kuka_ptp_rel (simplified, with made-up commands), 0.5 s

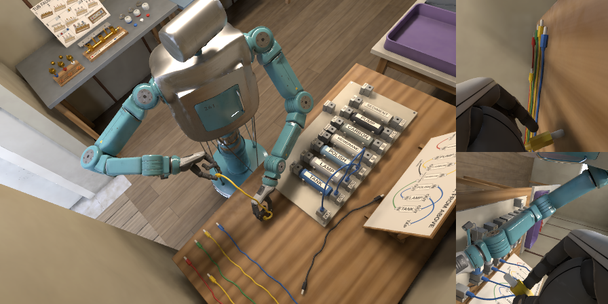R joints 53 69 -43 131 108 -43 -96, 417 -137 310, 72 44 -54, -53 85 0, 3, tips 17 34 124, 16 59 125, 7 45 62. L joints 46 17 -70 77 20 -18 -19, 556 -41 34, 69 -12 -72, -10 96 -26, 17, tips 15 -24 124, 15 -70 125, 6 -44 74. Torso joints 356. Base. Camera 838 -101 1147, -50 4 -87, 41 89 -20

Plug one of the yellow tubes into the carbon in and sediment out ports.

R: PTP_REL {A1 -0.02, A2 0.00, A3 0.01, A4 -0.06, A5 0.06, A6 -0.01, A7 -0.08}
R: GRIP(0.0)
L: PTP_REL {A1 5.09, A2 0.32, A3 -5.47, A4 -1.20, A5 6.79, A6 -0.71, A7 -0.33}
L: GRIP(17.1)
